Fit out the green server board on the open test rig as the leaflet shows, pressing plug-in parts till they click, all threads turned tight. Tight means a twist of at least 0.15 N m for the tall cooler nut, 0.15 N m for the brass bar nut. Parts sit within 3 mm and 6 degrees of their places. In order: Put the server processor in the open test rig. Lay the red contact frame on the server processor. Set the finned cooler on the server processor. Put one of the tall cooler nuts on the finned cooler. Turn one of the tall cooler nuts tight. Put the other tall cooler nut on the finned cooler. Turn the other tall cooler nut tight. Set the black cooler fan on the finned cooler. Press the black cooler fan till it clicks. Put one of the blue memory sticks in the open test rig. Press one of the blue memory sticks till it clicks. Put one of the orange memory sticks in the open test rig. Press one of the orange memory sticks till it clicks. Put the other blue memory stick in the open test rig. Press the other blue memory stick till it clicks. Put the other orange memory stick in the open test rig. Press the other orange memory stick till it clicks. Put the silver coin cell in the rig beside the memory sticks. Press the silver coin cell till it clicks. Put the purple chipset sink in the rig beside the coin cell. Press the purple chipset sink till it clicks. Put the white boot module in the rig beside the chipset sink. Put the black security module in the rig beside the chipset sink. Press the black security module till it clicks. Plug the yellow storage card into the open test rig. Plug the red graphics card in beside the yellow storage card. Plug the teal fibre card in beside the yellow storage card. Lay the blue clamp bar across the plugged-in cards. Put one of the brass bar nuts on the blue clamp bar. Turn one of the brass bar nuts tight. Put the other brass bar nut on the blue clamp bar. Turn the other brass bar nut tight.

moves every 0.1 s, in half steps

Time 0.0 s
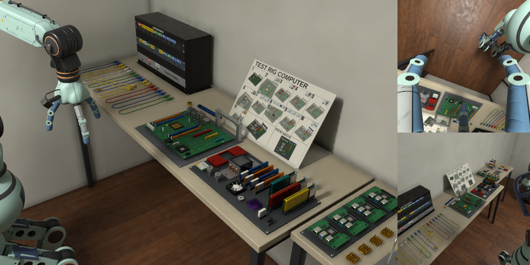C532 R415649501500600500449500586142t500418647i571541647m429541647e340581545

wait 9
Rt500501500i499500500m501500500
Rt500512500i490494500m510494500
hold
Rt500511499i491495499m509495499
Rt500507499i491495499m509495499
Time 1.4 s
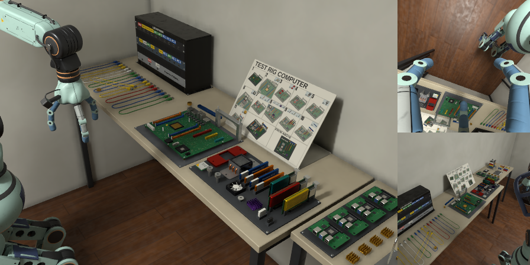C532 R415649501500600500449500586124t500430647i560535647m440535647e340581545

Rt500506500i490495500m510495500
Rt500505500i490494500m510494500
Rt500505500i489494500m511494500
Rt500507500i490494500m510494500
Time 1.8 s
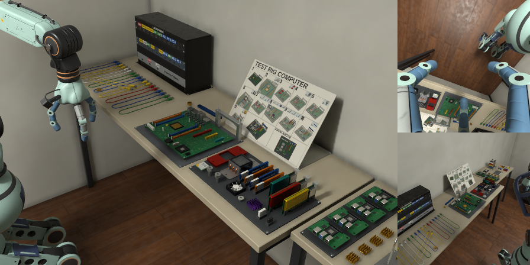C532 R415649501500600500449500586101t500438647i549528647m451528647e340581545

Rt500508500i490494500m510494500 B502497500
Rt500509500i490494496m510494496 B505494501
Rt500509500i490494493m510494493 B508490502
Rt500509500i492495492m508495492 B510487502
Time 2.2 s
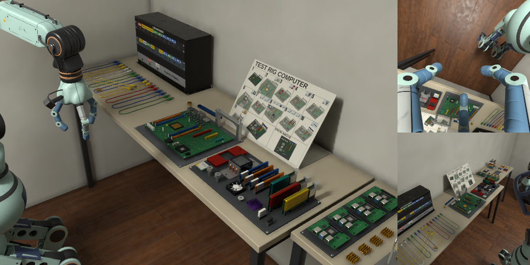C532 R418649501500600500449500586074t500448647i536521643m464521643e343581544

Rt500510498i495497494m505497494 B512483502
Rt500512493i496498495m504498495 B515480503
Rt500512489i498499496m502499496 B517477504
Rt500505495 B519474504
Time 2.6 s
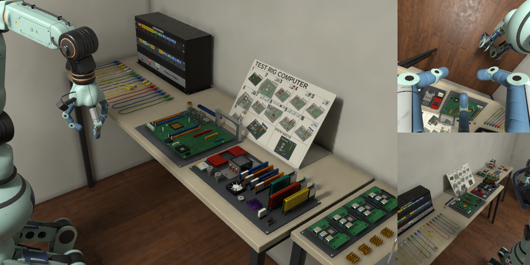C532 R428649497500600500448500586055t500462640i530517636m470517636e353581540

Rt500503495i500500499 B521472504
Rt500502499i498499499m502499499 B523469504
Rt500506500i491495497m509495497 B525467505
Rt500500501i500500501m500500501 B526466505
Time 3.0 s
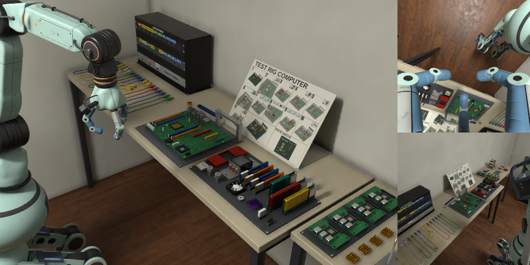C532 R444649492500600500447500585049t500467637i527516634m473516634e368581534

Rt500499499i502501501m498501501 B528464506
Rt500498498 B529462506
B529461506
Rt500500499 B529462505
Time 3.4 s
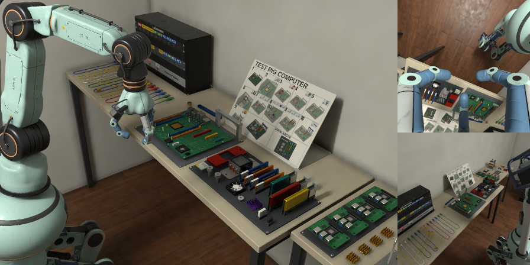C532 R461649487500600500446500584051t500466636i529517635m471517635e387581527

B529461506
B529462506
B529462506
B528463505
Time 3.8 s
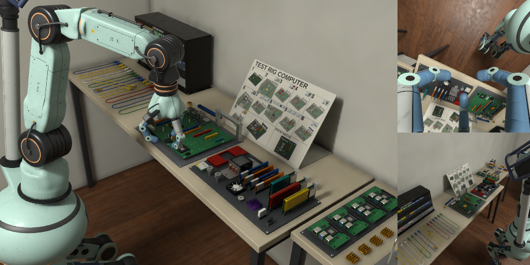C532 R484649481500600500444500583051t500466635i529517635m471517635e406581520

B527464505
B527465505
B525466505
B523469505
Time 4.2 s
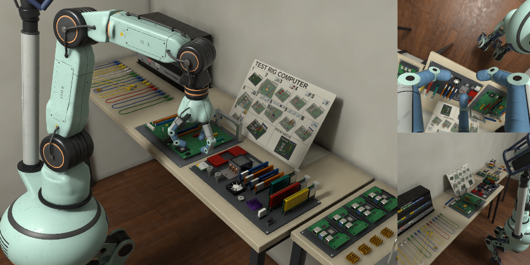C532 R503649476500600500443500582051t500466635i529517635m471517635e424581514

B521471505
B519475504
B518477503
B516480503
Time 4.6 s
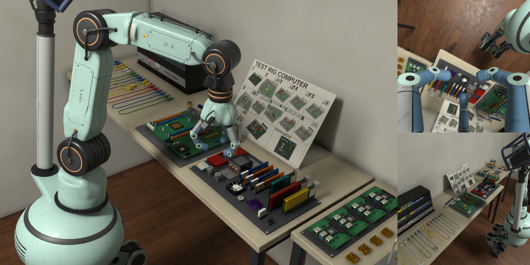C532 R516649473500600500442500581051t500466635i529517635m471517635e438581510

B513483503
B510486502
B507490501
B505493501
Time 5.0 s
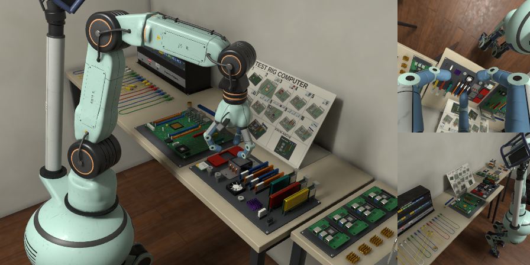C532 R524649471500600500442500581051t500466635i529517635m471517635e445581508

hold
hold
hold
hold
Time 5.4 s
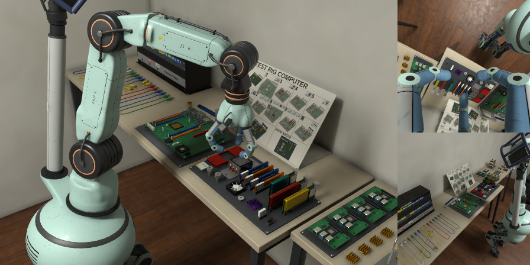C532 R525649471500600500441500581051t500466635i529517635m471517635e446581507

hold
R496488511500498500500
R491478527500496500500
R485484550500492500500
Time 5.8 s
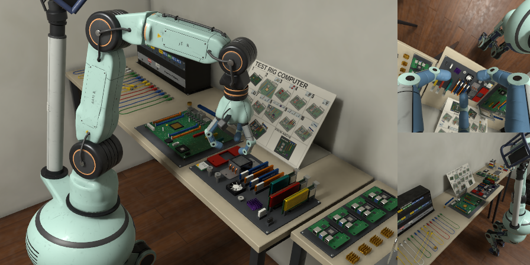C532 R524646474500600500440500580051t500466635i529517635m471517635e444581508

R483496570499486502500
R479500586499482502500
R475500597500480500500
R474498601500480500500
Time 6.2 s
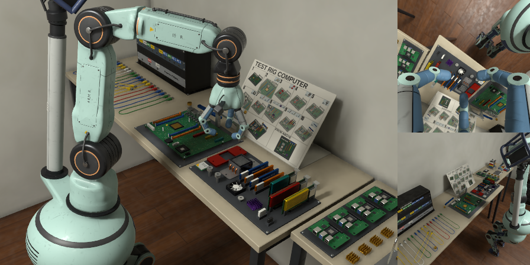C532 R519646491500600499431500572052t500466635i529517635m471517635e435580512

R476498602501480503500
R476500602501480503500
R476500602501478503500
R474500601501478503500
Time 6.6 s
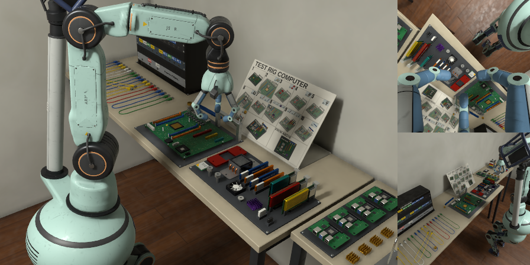C532 R514646513499600498420500561052t500466635i529517635m471517635e428579510

R476502602501480503500
R476504602502480501500
R475508604504480501500
R477526593501482503500
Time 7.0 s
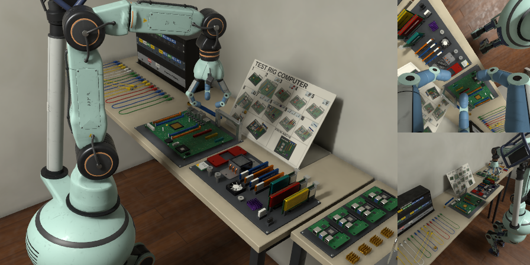C532 R508646535498600498412500548052t500466635i529517635m471517635e428579506

R481550582501484503500
R487574557
R493592533
R497600514
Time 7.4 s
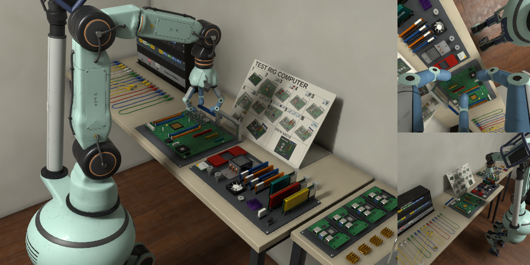C532 R505661548497600497409499542052t500466635i529517635m471517635e434579506

R499602504
R500602500
R500604500
R500600500
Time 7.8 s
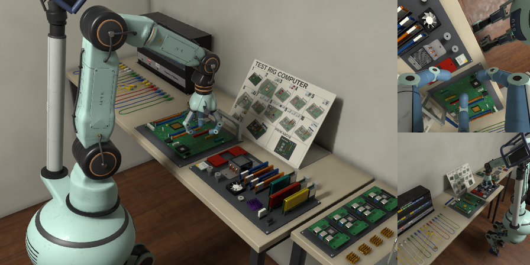C532 R505684548497600498409498542052t500466635i529517635m471517635e441581511

R500598500
R500590500
R500580500
R500564500
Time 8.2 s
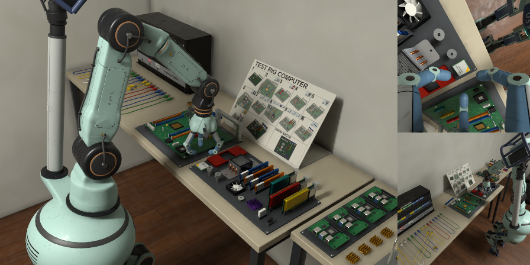C532 R505702548497600498409498542052t500466635i529517635m471517635e451584516

R499554497
R500542500
R500530500
R500516500
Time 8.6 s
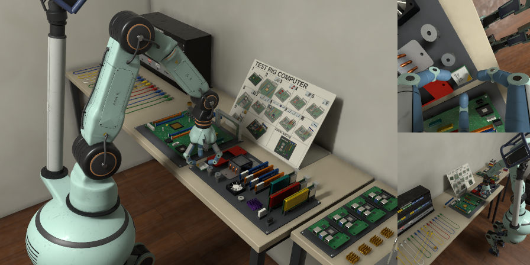C532 R505713548497600498409498542052t500466635i529517635m471517635e456586520

hold
hold
hold
R500500500500498500500
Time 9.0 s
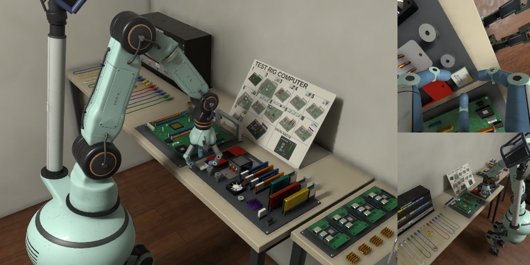C532 R505714548497600498409498542052t500466635i529517635m471517635e457587520

hold
hold
R500514500500502500500
R501526498
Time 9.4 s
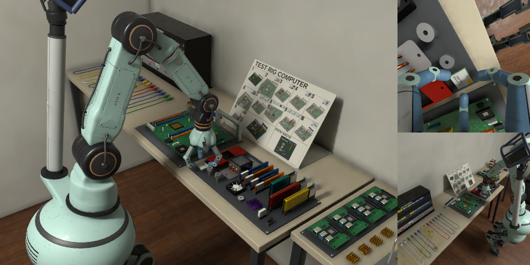C532 R505716548497600498409498542052t500466635i529517635m471517635e458587521

R503526499
R500522500501500498500
hold
R498504499
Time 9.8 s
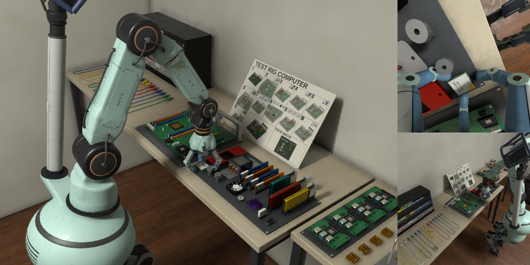C532 R505720548498600498409499542052t500466635i529517635m471517635e460588522

hold
hold
Rt500505498i496498498m504498498
hold
hold
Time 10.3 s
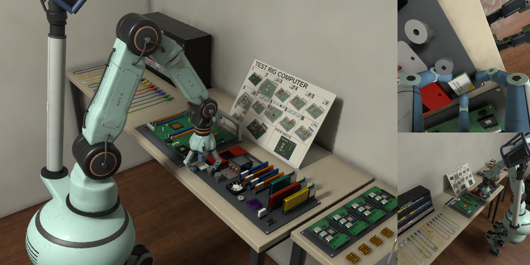C532 R505720548498600498409499542046t500469634i527516634m473516634e460588522

Rt500500499i497498499m499500500
Rt500498500i497498498m503498498
Rt500501500i495497497m506496497
Ri495497498m507496497
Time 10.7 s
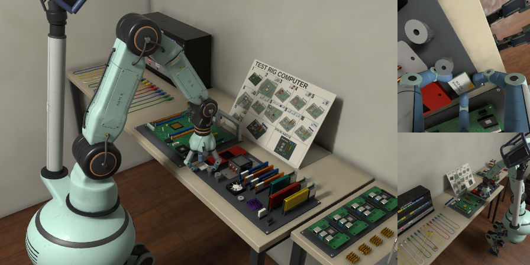C532 R505720548498600498409499542040t500469633i522513631m477514632e460588522

Rt500503499
R500498500t500503498
R500488500m502497500
R501472503t500505498i497498499m503495499
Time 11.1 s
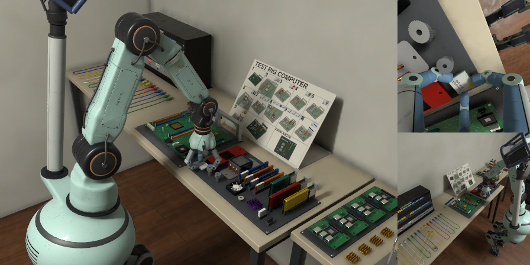C532 R505719548498600498409499542036t500470632i519511631m478514632e460588522

R496456513499500502500i497498500m504495499
R487450532m505496498
R479464561
R469482586500502500500
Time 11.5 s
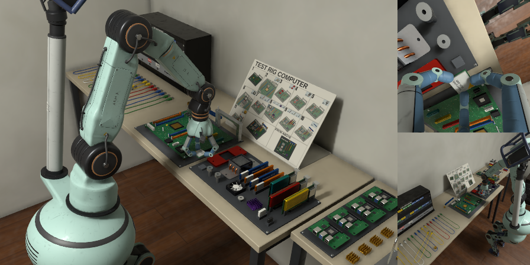C532 R501709558498600498409499542034t500471632i518510631m479513632e454586520

R464494600i498499499
R463498602
R463500602501500503500
R461502603501502503500
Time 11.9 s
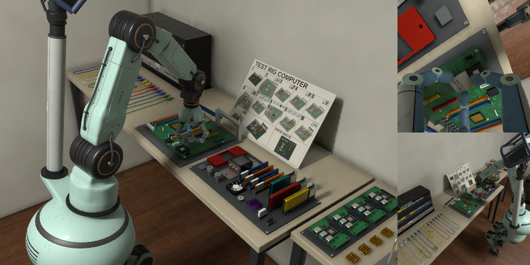C532 R493709579497600497410499543034t500471632i518510631m479514632e455588528

R461502603
R462500601
R464500600
R465502598501502503500t500504499
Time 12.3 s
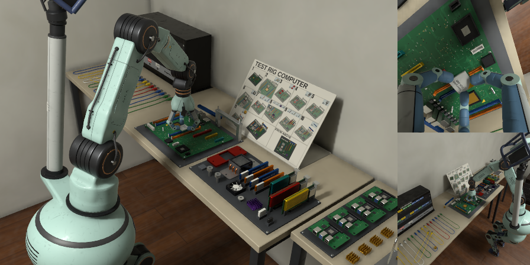C532 R486709599497600497410499543034t500471632i518510631m479514632e456593539

R467502590
R471502581
R476504564
R481510549
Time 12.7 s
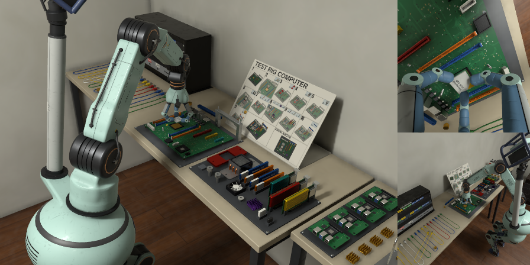C532 R479709617496600497410498544034t500471633i518510631m479514632e456599550

R490518528
R496522511500500500500
R499516502
hold
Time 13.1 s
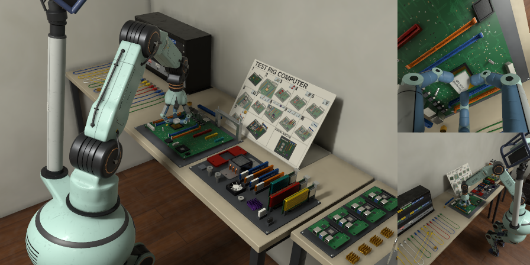C532 R478713620496600497410498544034t500471633i518510631m479514632e457602554

hold
hold
Rm504496498
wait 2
R500502500t500503499
R500506500
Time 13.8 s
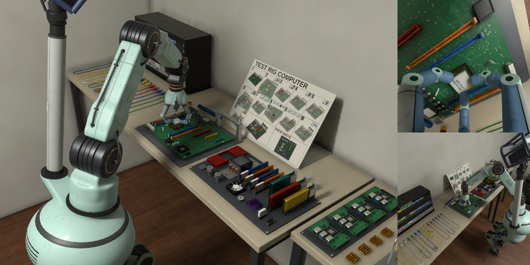C532 R478713620496600497410498544034t500471633i518510631m479514633e457602553

R500510500499502502500
R500512500
R500512500
R500510500
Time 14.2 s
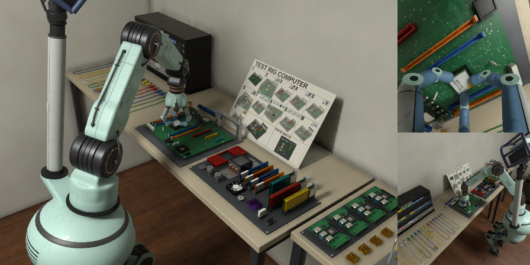C532 R478716620495600497411497545034t500471633i518510631m479514633e457603555

R500508500
R500508500i499499499
R500508500
R500508500m503497498
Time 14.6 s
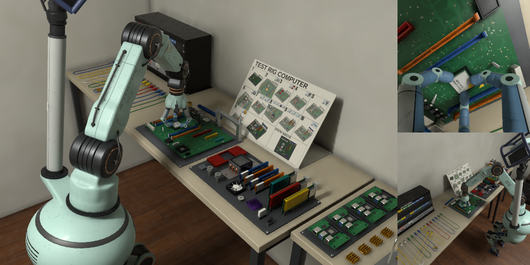C532 R478717620495600497411497545034t500471633i518510631m479514633e458604555

R500500500
Rt500504499i497499499m504495498
hold
hold
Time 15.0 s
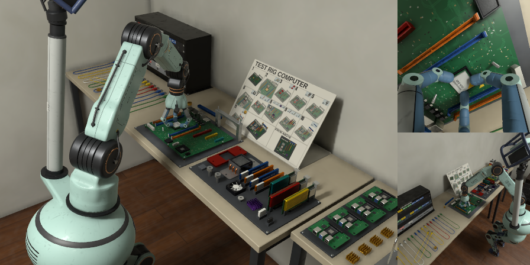C532 R478717620495600497411497545033t500472633i518510631m479514633e458604555

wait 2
Rt500503498i498499498
R498500499t500502499i499500499m503497498
R498498499
hold
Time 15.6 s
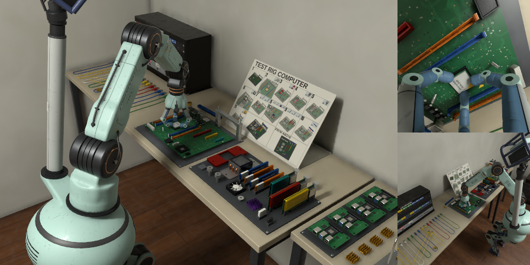C532 R477717620495600497411497545034t500471633i518511631m479514633e457604555

R501498498500498500500
R499502497
R498504499
R500506500
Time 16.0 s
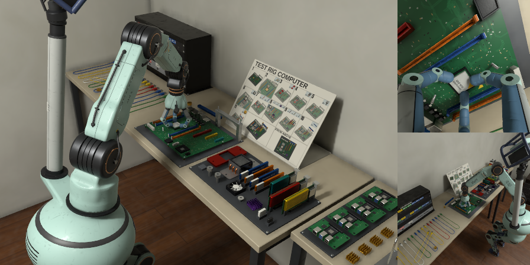C532 R477717619495600497410497544034t500471633i518511631m479514633e457604555

R500506500i499499499m503496498
R500500500t500504499i498498499m505495498
hold
Ri498499499
R500500500t500504498m504496497
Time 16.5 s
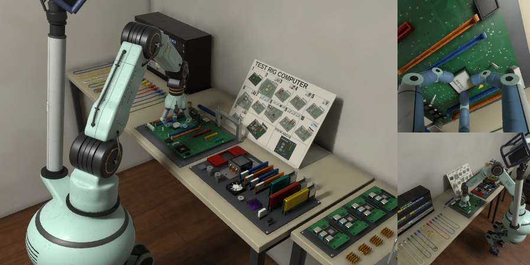C532 R477717620495600497410497544033t500471633i518510631m480514633e457604555

hold
hold
Rt500503499i499499499m503497498
Rt500501500i500499500m501499500
Rt500498500i502501500m499501500
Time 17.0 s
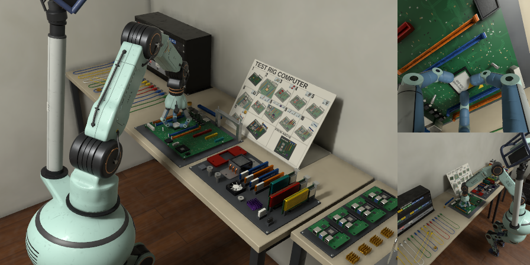C532 R477717620495600497410497544033t500472633i518510631m480514633e457604555

Rt500496500i503502500m497502500
Rt500494501i508505500m493504500
R500498500t500494502i508505501m492503500
R500490500m492503500
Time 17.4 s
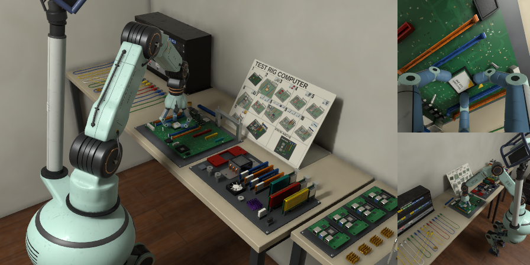C532 R477717620495600497410497544047t500466634i525515631m473517633e457604555

R503482499t500497502m497500500
R506472496501500498500t500502499i502501501m500499500
R508466490504500495500t500503498
R508468488504500493500t500503498
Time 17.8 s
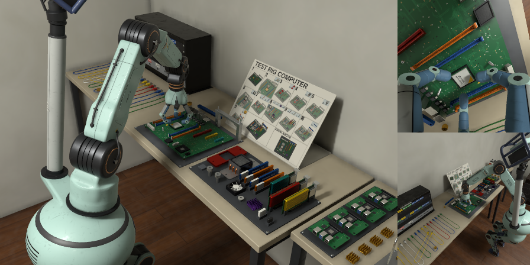C532 R478712619497600498410498544050t500466634i527516632m472516632e456601552

R510472489504500493500
R506484494t500501500
hold
hold
R500500500
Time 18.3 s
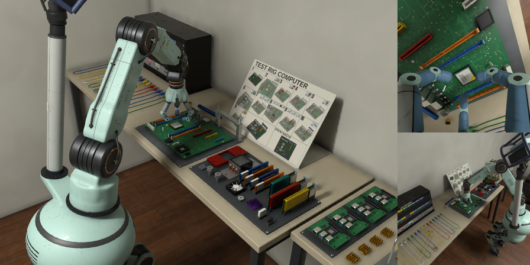C532 R480708617500600500410500544048t500468633i527516633m472516632e455598548

Rt500494505i505503505m495503505
Rt500482512i519511514m482511514
Rt500463515i529517515m471517515
Rt500462509i534519509m467519509
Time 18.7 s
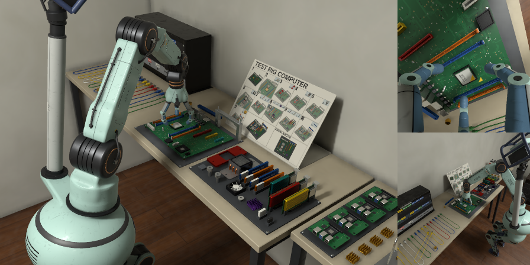C532 R480708617500600500410500544101t500441648i550529647m450529647e455598548

Rt500470502i525514502m476514502
Rt500484498i515509498m485509498
hold
Rt500497499
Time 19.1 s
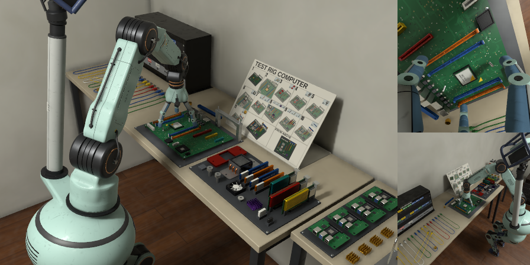C532 R480708617500600500410500544142t500419647i570541647m430541647e455598548

hold
R503498499t500505500i495497500m505497500
R510488491500498500500t500513500i490494500m511494500
R520480479500494500500t500512500i490494500m510494500
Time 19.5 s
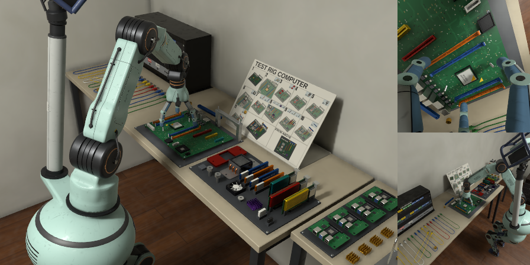C532 R481706616500600500410500543130t500427647i563537647m437537647e455598548

R535484459500488500500t500509500i491494500m509494500
R552496441500484500500t500506500i490494500m510494500
R565500427500480500500t500505500i490494500m510494500
R571500421498476499500t500505500i490494500m510494500
